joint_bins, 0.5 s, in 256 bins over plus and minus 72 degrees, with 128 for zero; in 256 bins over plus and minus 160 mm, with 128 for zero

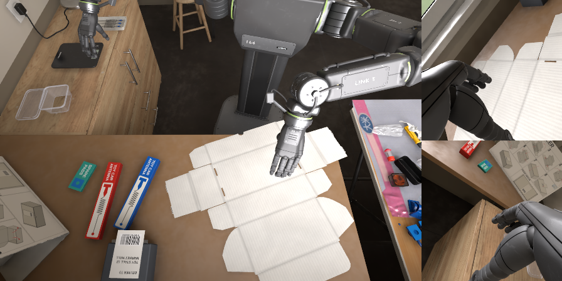R joints 73 122 -71 99 115 -58 -26, 291 -603 986, 0 -1 -100, 100 0 0, 81, tips 13 -10 103, 18 89 104, 3 90 105, -11 90 102, -24 88 86. L joints 116 36 -109 106 73 -68 75, 554 112 985, 0 -1 -100, -100 0 0, 81, tips 13 10 103, 18 -89 104, 3 -90 105, -11 -90 102, -24 -88 86. Torso joints 631. Base. Camera 833 25 1560, -43 -16 -89, -30 95 -3

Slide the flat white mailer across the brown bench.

128 129 129 130 128 128 129 255 128 128 128 128 128 128 128 128 128 128 128 128 128 128 128 128 129 128 130 128 128 128 255 128 128 128 128 128 128 128 128 128 128 128 128 128 128 128 128 128 128 128
